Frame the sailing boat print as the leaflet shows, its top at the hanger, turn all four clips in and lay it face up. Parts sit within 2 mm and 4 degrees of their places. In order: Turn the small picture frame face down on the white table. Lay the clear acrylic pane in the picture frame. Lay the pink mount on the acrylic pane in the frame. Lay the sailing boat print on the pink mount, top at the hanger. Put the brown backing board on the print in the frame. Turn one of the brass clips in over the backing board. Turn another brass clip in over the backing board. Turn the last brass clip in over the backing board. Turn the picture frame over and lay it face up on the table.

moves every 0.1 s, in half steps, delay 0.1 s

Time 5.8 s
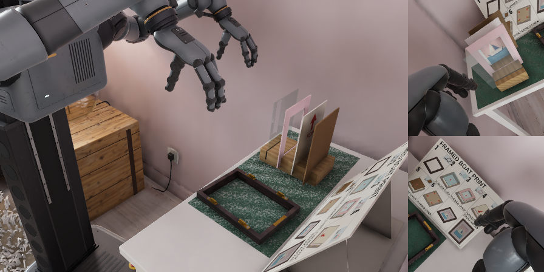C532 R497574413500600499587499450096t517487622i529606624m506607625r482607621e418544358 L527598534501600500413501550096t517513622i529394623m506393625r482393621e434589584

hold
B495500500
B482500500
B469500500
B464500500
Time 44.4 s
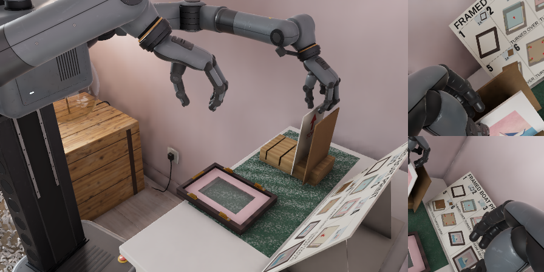C532 R500574406513599500599488491040t517519624i526575625m506575625r485576621e398554360 L583610472500600500425500566016t517469624i525437625m506436624r487460567e491565538

L498508499t500495500i500505500m500505500
L498502499t500495500i500505500m500504500
Lt500495500i499505500m500505500
Lt500495500i499506500m500505500
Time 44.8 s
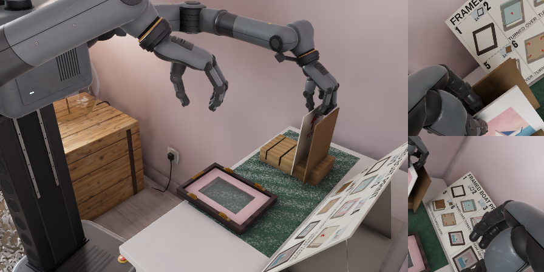C532 R500574406513599500599487491040t517519624i526575625m506575625r485576621e398554360 L583613472500600500425500566004t517463624i524443625m506442624r487460567e491566538

Lt500499499i500501499m500505500
Lt500497499i500503499m500501500
Lt502482494i499509497m500505497r500500499
Lt504469486i499515494m500511493r500500497
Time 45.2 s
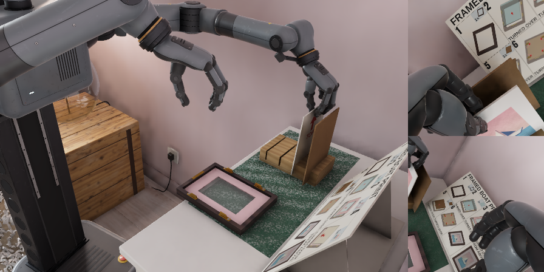C532 R500574406513599500599487491040t517519624i526575625m506575625r485576621e398554359 L583613472500600500425500566000t517462624i524445625m506445625r487460566e491566538

L500498500t506461479i498521490m500517490
L500494500r500500497
L500488500m500517490r500500497
L500474500r500500497
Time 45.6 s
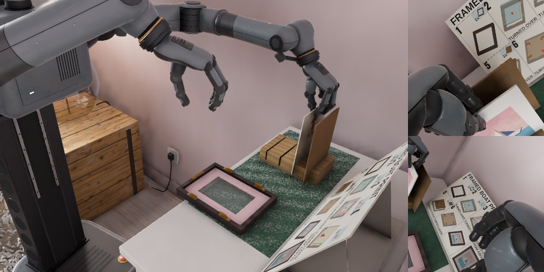C532 R500574406513599500599488491040t517519624i526575625m506575625r485576621e398554359 L583613472500600500425500566000t516459624i524446625m506446624r487460563e491566538

L498458499r500500497
L491438491
L478430481500498500500i498521489r500499497e497468505
L457450460499494497500e494472517
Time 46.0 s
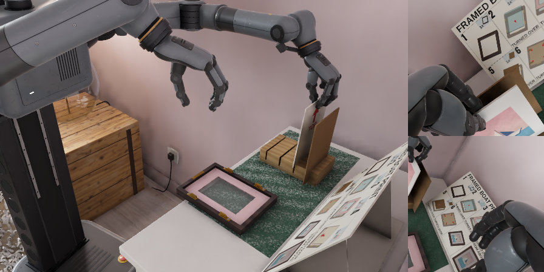C532 R500574406512599500599488491040t517519624i526575625m506575625r485576621e398554359 L582602471500600500425500566000t516459624i524446625m506446624r487460560e490561539

L438480440499490497500
L428498431499490497500i498521490r500499499
L427500428497490496500
L427504430497488496500
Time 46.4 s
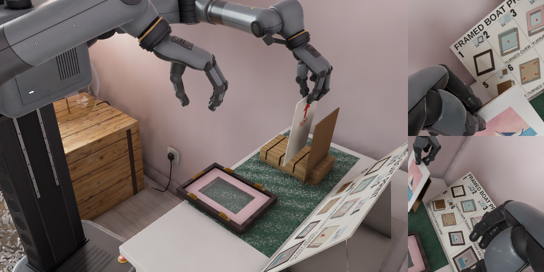C532 R499574406513599500599488491040t517519624i526575625m506575625r485576621e398554359 L570597460503600499421503561000t516459624i524446625m506446624r487459558e489560541

L427506430497488496500
L427508428497490496500
L427508428497490496500e508504473
L429512429496490498500e509504467
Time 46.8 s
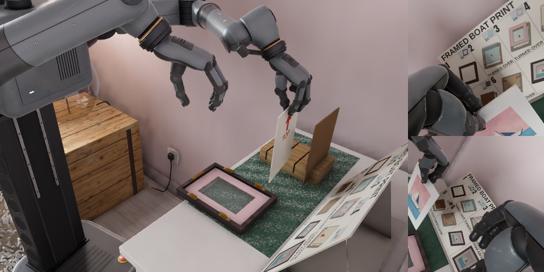C532 R500574406513599500599488491040t517519624i526575625m506575625r485576621e398554359 L555598444506600498416506554000t516459624i524446625m506446624r487458557e490562540

L428514431496490498500
L433522435499490497500
L441524442499492497500
L458524458499494497500
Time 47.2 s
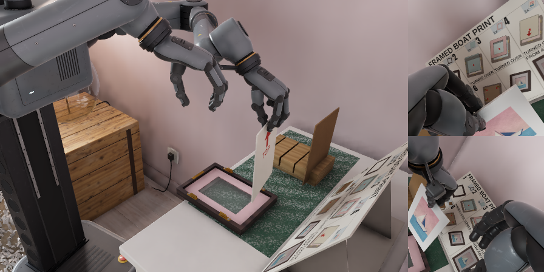C532 R500574406513599500599488491040t517519624i526575625m506575625r485576621e398554359 L540602429508600496412509547000t516459624i524446625m506446624r487458557e492564532

L475520477498496499500
L488512492
hold
hold
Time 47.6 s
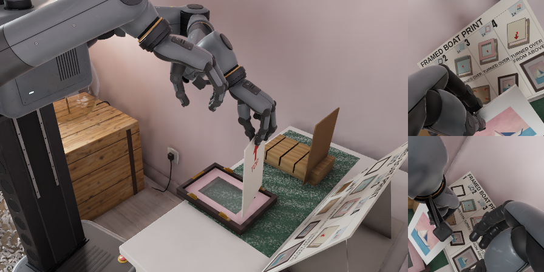C532 R500574406513599500599488491040t517519624i526575625m506575625r485576621e398554359 L533606423509599496411510544000t516459624i524446625m506446624r487458557e493567527

hold
L497508501t508463479i498522489r500499499
L494520504498500499500
L491524505496500498500
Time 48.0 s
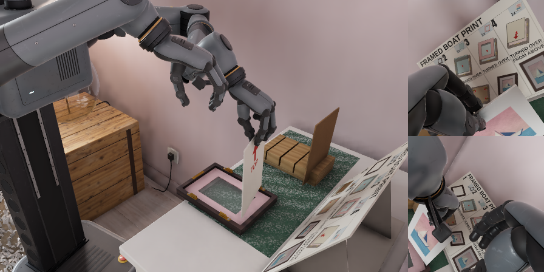C532 R500574406513599500599487491040t517519624i526575625m506575625r485576621e398554359 L533608423509599495411510544000t516459623i524446625m506446624r486457557e493568528

L491522505496500498500
L491516505497504496500
L494510504498508495500
L504504497498516495500e498494514
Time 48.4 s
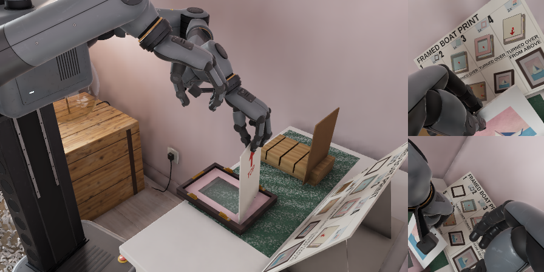C532 R500574406513599500599488491040t517519624i526575625m506575625r485576621e398554359 L531612424512599493412514546000t516459623i524446625m506446624r486457556e492570530

L511502494497526496500
L515498496495530496500
L512500499495528496500
L506502501495518496500
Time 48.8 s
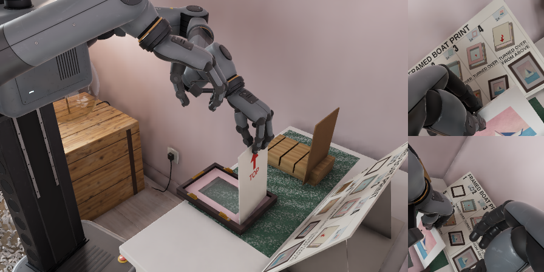C532 R500574406513599500599487491040t517519624i526575625m506575625r485576621e398554359 L533612423513599489421517559000t516459623i524446625m506446624r486457556e492569533

L499502502495506496500
hold
L498500499498500499500
hold
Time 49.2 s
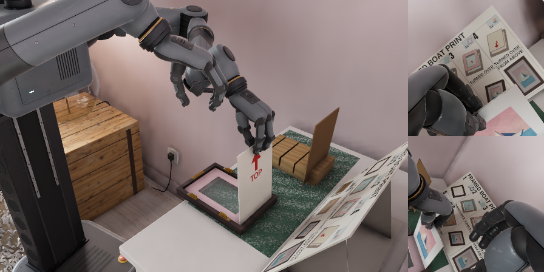C532 R500574406513599500599488491040t517519624i526575625m506575625r485576621e398554359 L534613423515598486427521565000t516459623i524446625m506446624r486457556e491570536

hold
L495502506497500496500t506472487i499517493m500513493
L489504510494500493500t502490497i500506498m500505498
L483504517493500490500t500501500i500499500m500499500
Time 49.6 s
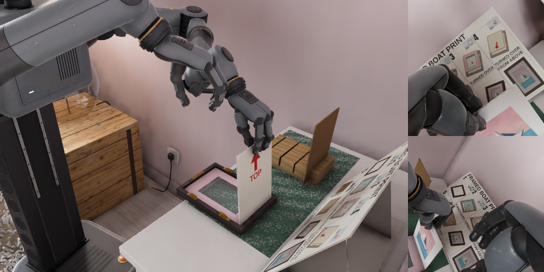C532 R500574406513599500599487491040t517519624i526575625m506575625r485576621e398554359 L533613424518597483427524564000t517459624i524446625m506445624r486457556e490571538

L480508519492500489500t500501500i500499500m500499500
L477510520489500490500t500501500i500498500m500498500
L475510519491500491500t500501500i500498500m500498500
L472512522t500506499i501494499m500494499r500501502
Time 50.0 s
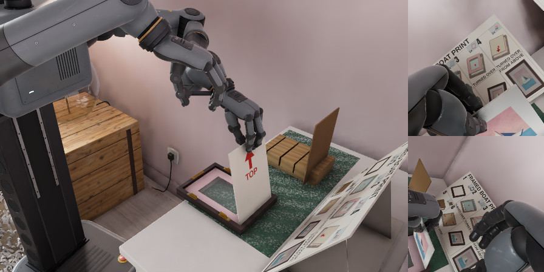C532 R500574406513599500599487491040t517519624i526575625m506575625r485576621e398554359 L529614427524594477429533563002t516462624i524443625m506443625r486457556e488573543

L468516525t500512499i501490499m500489500r500501505
L466522530t500516499i501486499m500485500r500501505e487496533
L462528533t500515500i501486500m500486500r500501505
L462536535m500492500r500501505
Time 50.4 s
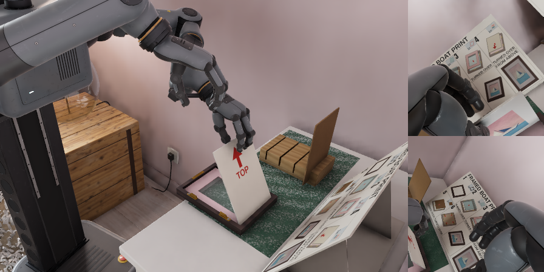C532 R500574406513599500599488491040t517519624i526575625m506575625r485576621e398554359 L522618433526594477430535562027t517475623i525432624m506430624r487458561e486575550

L462542533r500501505
L466546530
L470546526
L474548523
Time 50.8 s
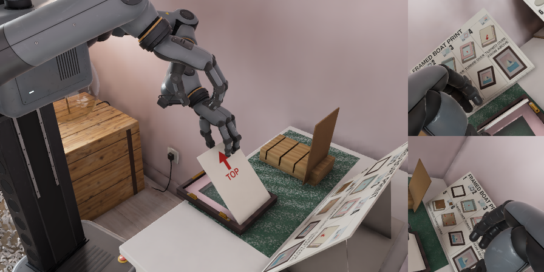C532 R500574406513599500599487491040t517519624i526575625m506575625r485576621e398554359 L514629441526594477430535562040t516481623i526425625m506425624r487460566e481579557

L477550520
L482552516e490520507
L486550511500498500500
L489548508
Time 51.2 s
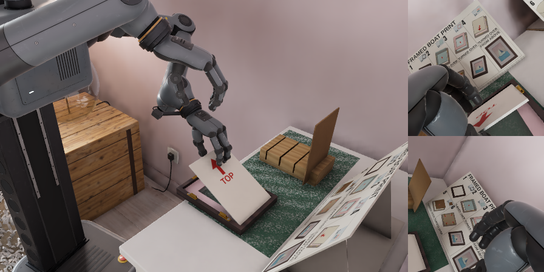C532 R500574406513599500599487491040t517519624i526575625m506575625r485576621e398554359 L509640444526594477430535562040t516482623i526425625m506425624r487460567e478584559

L489544508
L489542508
L491538509
L491530509
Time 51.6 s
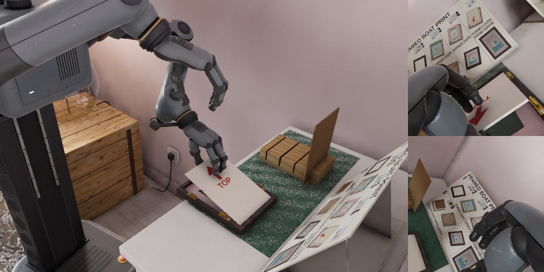C532 R500574406513599500599487491040t517519624i526575625m506575625r485576621e398554359 L508648446526594477429535562040t516482623i526425625m506425624r487460567e477588560

L492520507
L489510508
L485502513
L482496516
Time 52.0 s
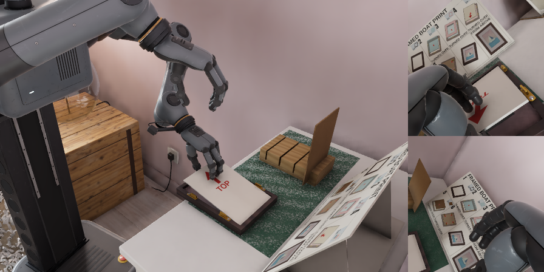C532 R500574406513599500599488491040t517519624i526575625m506575625r485576621e398554359 L506652448526594477429535562040t516482623i526425625m506425624r487460567e475590561

L482494514e498486510
L489498508
L498500504
hold
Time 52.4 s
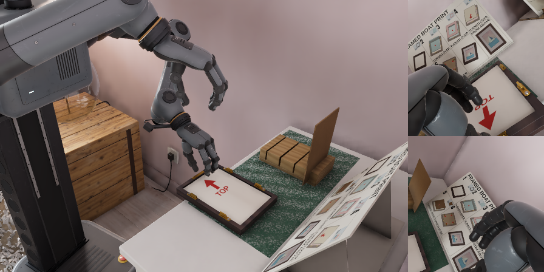C532 R500574406513599500599487491040t517519624i526575625m506575625r485576621e398554359 L503652450526594477430535562040t516482623i526425625m506425624r487460567e474588563

hold
L500480500t500496500i500503500m500502500
L500458500t500494500i500505500m500505500
L511436501502500501500
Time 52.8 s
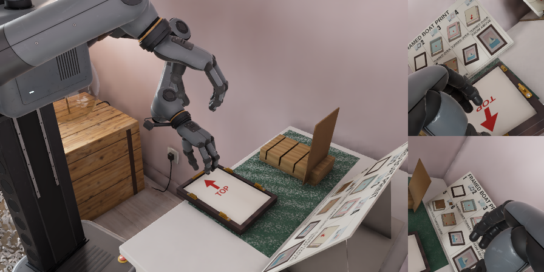C532 R500574406513599500599488491040t517519624i526575625m506575625r485576621e398554359 L503649450526594477429535562037t517480623i526426625m506426624r487460567e474587563

L523422502504500502500t501500500i500500501m500500501
L544420505505500504500t501493499i500503500m500503500r500500499
L565428508506500507500t500499500i500502500m500502500r500501500
L578436508506500507500t500495499i500505499m500504499r500500499
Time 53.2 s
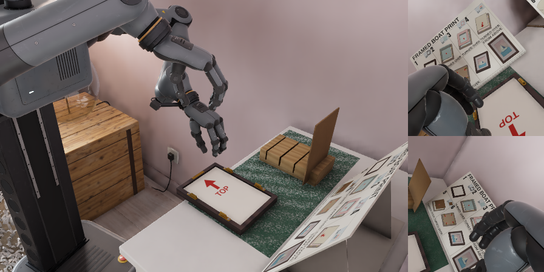C532 R499574406513599500599487491040t517519624i526575625m506575625r485576621e398554359 L510633451524595479429531563028t517474623i526430625m506430625r487460566e476577565

L584442509506500507500t500502501i500501500m500501500r500500501e510444493
L588448510506500507500
L590452511507500508500i500499500m500499500
L592454510507500508500t500501500i500499500
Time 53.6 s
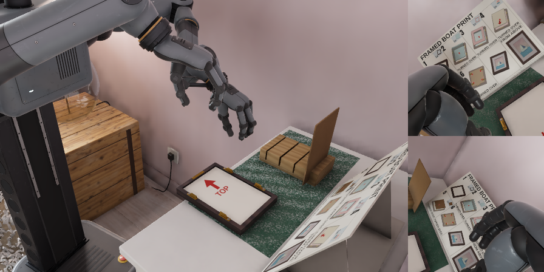C532 R500574406513599500599487491040t517519624i526575625m506575625r485576621e398553359 L528621454518597484427524564027t517475624i525432625m506432625r487460567e478565564

L595456509507500508500
L593460508507500508500
L592462510508500506500
L596464512508500506500
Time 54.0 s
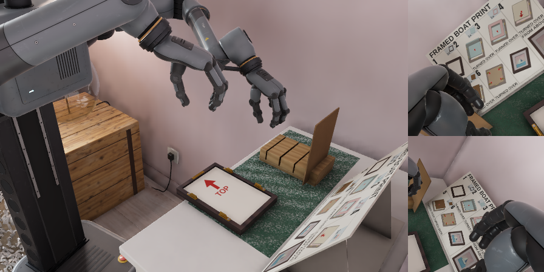C532 R500574406513599500599487491040t517519624i526575625m506575625r485576621e398553359 L551610456511599490426515566028t517476624i526431625m506431624r487460567e483559556

L598466513507498508500
L597466510507498508500
L597470510508500506500
L597474510508500506500
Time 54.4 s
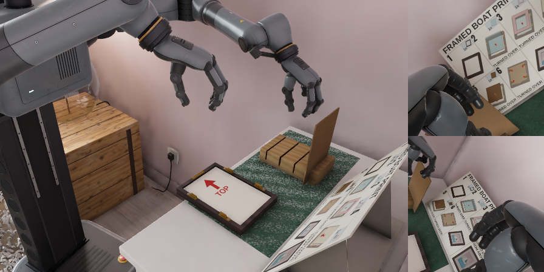C532 R500574406513599500599487491040t517519624i526575625m506575625r485576621e398553359 L569604459505600495425508566028t517476624i526431625m506431624r487460567e488558547

L592480510508500506500
L572492507506500505500
L548502507
L524504505503498499500
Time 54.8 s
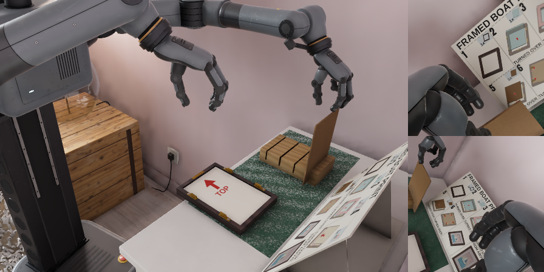C532 R500574406513599500599487491040t517519624i526575625m506575625r485576621e398553359 L586601460500600499425500566028t517476624i526431625m506431624r487460567e493559527

hold
hold
hold
L499524502t500497500i500503500m500502500
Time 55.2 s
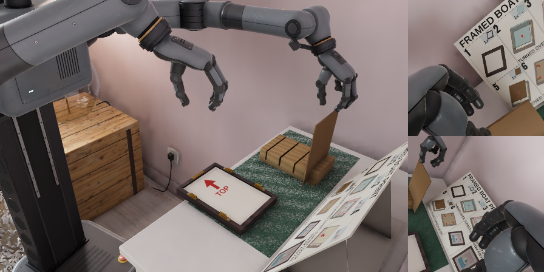C532 R499574406513599500599487491040t517519624i526575625m506575625r485576621e398553359 L588601461500600500425500566028t517476624i526431625m506431624r487460567e493559522

L498544499500502500500t500494500i500505500m500504500
Re498500499 L498550499i500505500m500504500e500514500
L500542500t500495500i500505500m500505500
L499530502500500500500t500495500i500505500m500505500
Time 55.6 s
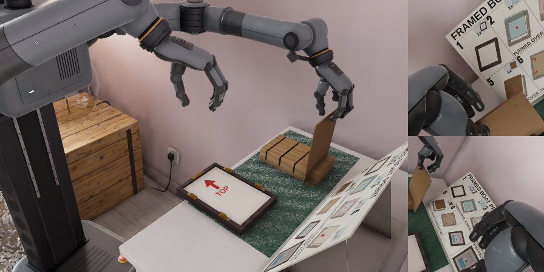C532 R500574406513599500599487491040t517519624i526575625m506575625r485576621e398553359 L588610461500600500425500567018t517470624i525436625m506435624r487460567e493562523

L498520499i499505500m500505500
Lt500495500i499506500m500505500
L500502500t500495500i499506500m500505500
Lt500495500i499506500m500505500
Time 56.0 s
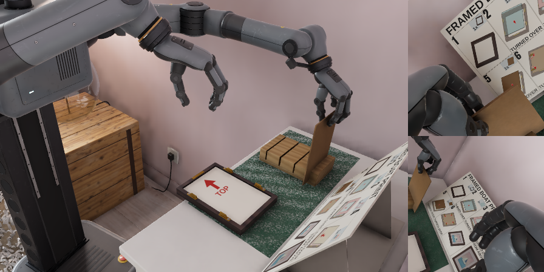C532 R500574406513599500599487491040t517519624i526575625m506575625r485576621e398553359 L588613461500600500425500567005t517464624i524443625m506442624r487460567e493564522

Lt500495500i499506500m500505500
Lt499500500i500501500m500505500
Lt500493498i500505498m500502499r500500499
Lt503478491i499512495m500508495r500500497
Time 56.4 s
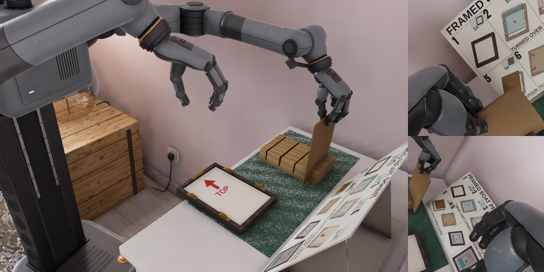C532 R499574406513599500599487491040t517519624i526575625m506575625r485576621e398553359 L588613461500600500425500567001t517464624i524446626m506446625r487460567e493564522

Lt505465482i499518491m500513491
Lt506463479i498520490m500516490r500500497
L498494499t506464480i498521490r500500497
L498486499r500500497
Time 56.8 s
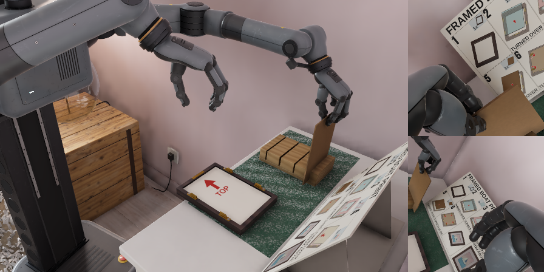C532 R500574406513599500599488491040t517519624i526575625m506575625r485576621e398553359 L588613461500600500425500567000t516460623i524446625m506446624r487460563e493564522

L500472500r500500497
L498458499r500500497
L491440496500498500500
L481430489500496500500r500499497
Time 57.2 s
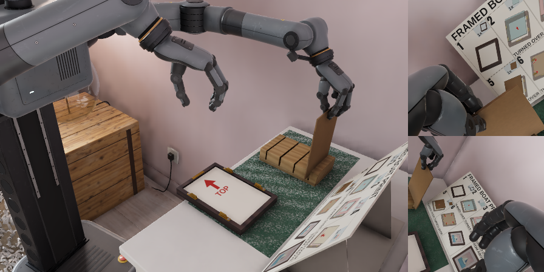C532 R500574406513599500599488491040t517519624i526575625m506575625r485576621e398553359 L588607460500600500425500566000t516460623i524446625m506446624r487460560e493562523

L455448473501494498500
L431476454499492497500e490478550
L419496447497490496500i498522489m500516491r500499499
L417500446496488498500
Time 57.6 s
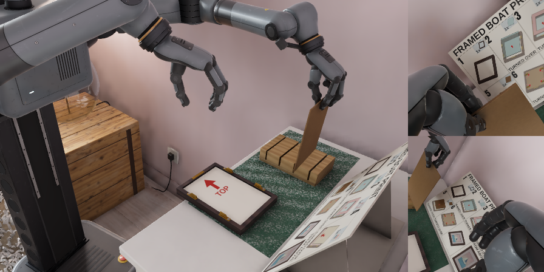C532 R500574406513599500599488491040t517519624i526575625m506575625r485576621e398553359 L577598453502600499422502562000t516460623i524446625m506446624r487459557e492557530

L418504444496488498500
L418504444497490496500
L417506446497490496500
L419508447498488499500
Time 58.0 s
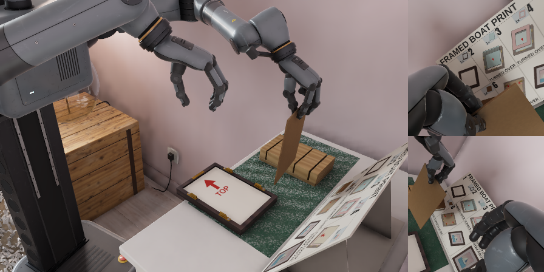C532 R500574406512599500599488491040t517519624i526575625m506575625r485576621e398553360 L559598441506600497417506556000t516460623i524446625m506446624r487458557e491556535

L420510445498488499500e504498482
L420512445497490496500
L424520449497492496500
L434526458499492497500
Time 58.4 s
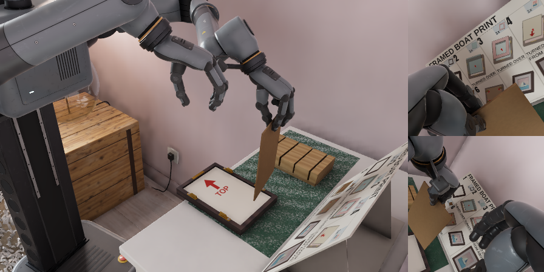C532 R500574406513599500599488491040t517519624i526575625m506575625r485576621e398553359 L540602428508600496413509548000t516460623i524446625m506446624r487458557e492557531

L453524469498494499500
L474520481498496499500
L490512493
hold
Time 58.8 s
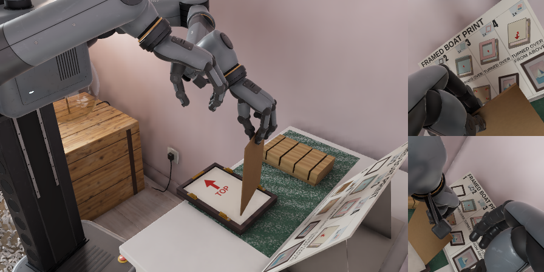C532 R500574406513599500599488491040t517519624i526575625m506575625r485576621e398553359 L533606423510599495411511544000t516460623i524446625m506446624r487458557e493559528

hold
L495510502498502499500
L492520503495502496500
L491522505495502496500t507465481r500499500
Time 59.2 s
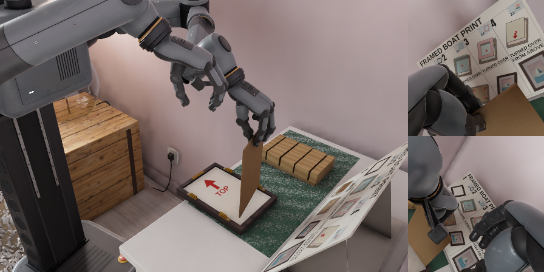C532 R500574406513599500599487491040t517519624i526575625m506575625r485576621e398553359 L533608423510599495411512545000t516460623i524446625m506446624r487458557e493560528

L491518505495502496500
L491512505497504496500e498500510
L496506505498506495500
L503502499498516495500
